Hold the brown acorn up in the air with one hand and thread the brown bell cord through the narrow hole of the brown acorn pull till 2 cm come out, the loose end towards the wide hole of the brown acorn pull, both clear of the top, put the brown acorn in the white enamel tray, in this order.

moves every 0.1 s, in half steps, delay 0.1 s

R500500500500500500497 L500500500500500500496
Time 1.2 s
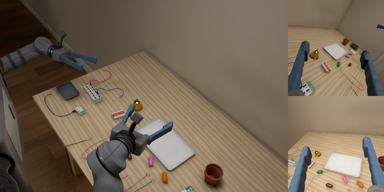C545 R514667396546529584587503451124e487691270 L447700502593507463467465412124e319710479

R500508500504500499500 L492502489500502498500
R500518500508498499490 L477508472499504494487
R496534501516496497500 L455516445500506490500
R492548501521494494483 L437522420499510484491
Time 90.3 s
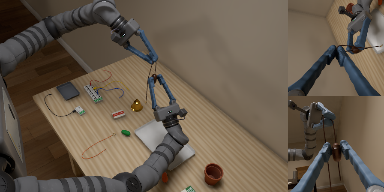C545 R519676456464437568588502548022e495695347 L519657455574560468442580515000e408661513

L500522500
L500520500
L500516500
hold
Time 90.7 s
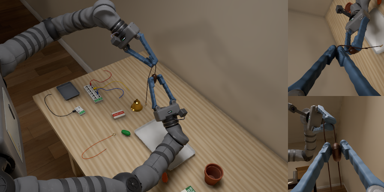C545 R519676456464437568588502548022e495695347 L519661455574560468442580515000e407662513

hold
hold
hold
R505500495495500497500 L502502498502500502500
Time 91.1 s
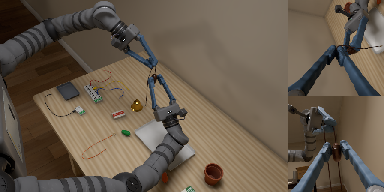C545 R519676456464437568588502548022e495695347 L519662455574560468442580515000e407663513

R508502490491500494500 L505504495503502506500
R517506481482500489500 L513508492506506509500
R522512474475500486500e533466445 L518514489509508515500
R530520466466500482500e539454434 L522524486511510518500
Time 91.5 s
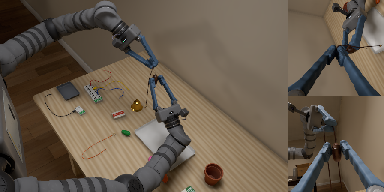C545 R520676455462441571588502548022e497694344 L520662455572562468440578516000e409662512

R534530463462500479500e540446432 L523534484514512522500
R534538461457500477500 L524544486514512524500
R534544461455500478500 L524552486516512523500
R532550464455500476500 L522562488516512523500
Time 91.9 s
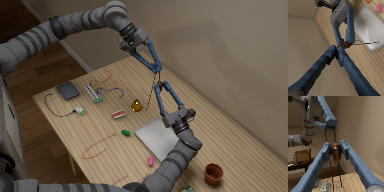C545 R526681449456463582588502548022e504684331 L524668452561573469432568527000e419656508

R530556466455500476500 L520568488516512523500
R529562468455500476500 L519576491515512526500
R527568471455500476500 L519580492515512526500
R526572473455500476500 L517588495514514524500
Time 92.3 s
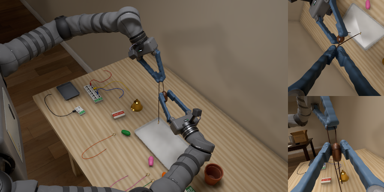C545 R531690443453490588588502547022e507676325 L527679450548583472426556537000e426654503

R524578475455502476500 L515596495516514523500
R520586476455502476500e509452494 L514604497516512523500e546516461
R518590478455500476500 L513610496516512523500
R515596481455500476500 L512616498516512523500
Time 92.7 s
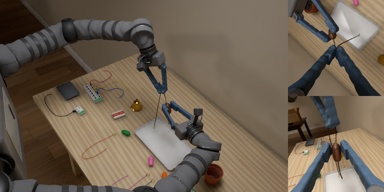C545 R534701440454515588589501546022e509671324 L529693450536590475423544546000e432655498

R514598485457500475500 L510620498514512524500
R512602488459500477500 L508622501514512522500
R510602490462502479500 L509622503514510520500
R507604493464502480500 L507622503513510518500
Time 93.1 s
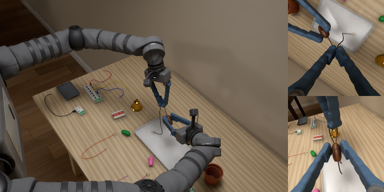C545 R536719437458543580589501546022e509666327 L532714449520596481421527556000e441660489

R505604493466502482500 L506620501511508516500
R505602495470500483500 L504616501511508514500
R504598497473500487500 L504610501508508513500
R502588498477500488500 L502598502508506511500
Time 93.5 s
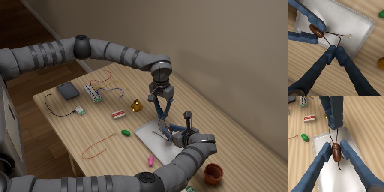C545 R537736436464561571589500546022e508667333 L532734450510599487422516561000e446666480

R500578498482500491500e490516536 L503586504508504509500
R502564500488500492500 L502570502
R502552500491500494500 L502556502505502503500
R500538500 L500540502502502502500
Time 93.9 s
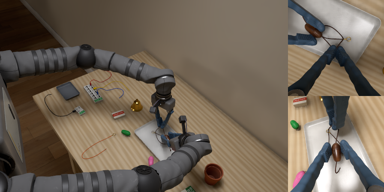C545 R538749436467569564589500546022e506670339 L533748450505599490423510563000e449671474

R500526500 L500526500
R500514500
hold
L500502500
